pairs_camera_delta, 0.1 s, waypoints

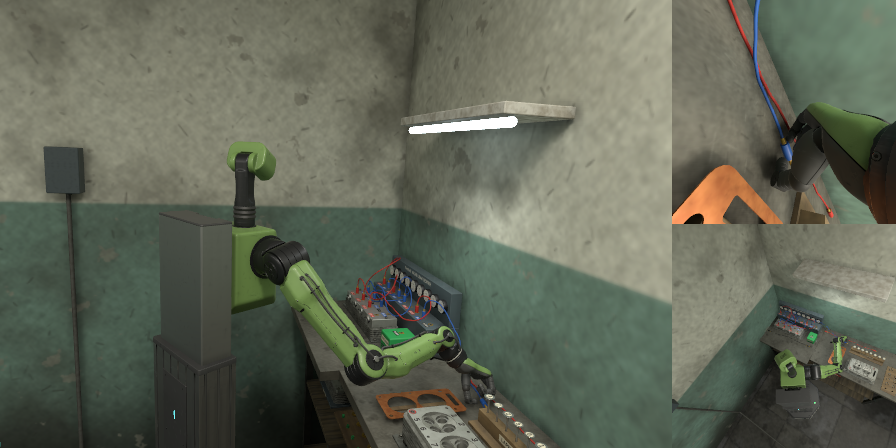R 429 531 1281, 13 93 -36, 94 0 33, 14, tips 18 26 106, 17 68 107, 6 43 74, -10 40 66. Base. Camera 1513, 5 -99 -16

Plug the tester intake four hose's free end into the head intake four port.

position x=+0 y=+1 z=+0 rotation rx=+0.1 ry=-0.1 rz=+0.1 grip=-1 thumb thumb_x=+0 thumb_y=+0 thumb_z=+0 index index_x=+0 index_y=+0 index_z=+0 middle middle_x=-1 middle_y=+0 middle_z=-1 ring ring_x=+0 ring_y=+0 ring_z=+0
